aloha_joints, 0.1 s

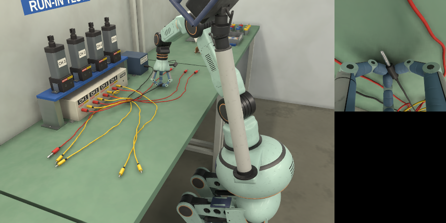R joints 34 14 93 17 66 -157, 437 -221 5, 2 15 -99, -45 89 13, 11, tips 0 -14 129, 14 9 132, -10 0 129. Torso joints 30. Base. Camera -189 1077 631, 36 -80 -48, -92 -40 -3
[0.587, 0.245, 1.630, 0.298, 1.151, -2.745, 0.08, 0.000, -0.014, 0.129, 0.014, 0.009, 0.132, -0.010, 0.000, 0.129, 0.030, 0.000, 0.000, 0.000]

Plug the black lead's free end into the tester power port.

[0.586, 0.253, 1.636, 0.300, 1.139, -2.753, 0.00, 0.000, -0.011, 0.128, 0.001, -0.001, 0.122, 0.001, 0.003, 0.123, 0.030, 0.000, 0.000, 0.000]
